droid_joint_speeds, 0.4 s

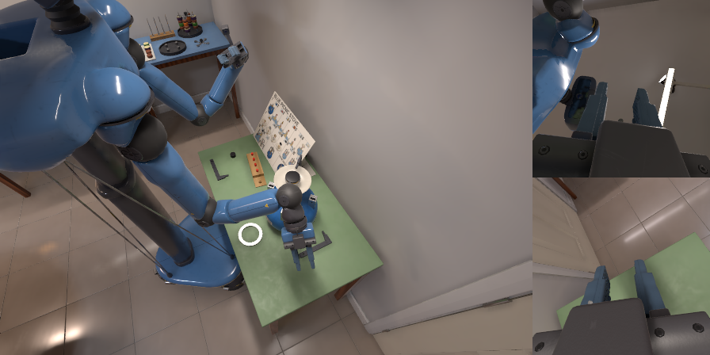R joints 31 6 119 -38 -101 66, 371 -548 277, -7 -67 -74, -93 31 -20, 32. L joints 4 22 118 131 -89 117, 385 70 639, -43 -79 44, 86 -22 45, 33. Torso joints 705. Base. Camera 196 -726 1046, 21 56 -80, 91 -40 -4

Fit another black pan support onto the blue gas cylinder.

[0.17, 0.21, -0.39, 0.45, 0.06, 1.15, 0.66, 0.00, 0.00, 0.00, 0.00, 0.00, 0.00, 0.65, 0.000, 0.000, 0.000, 0.000]
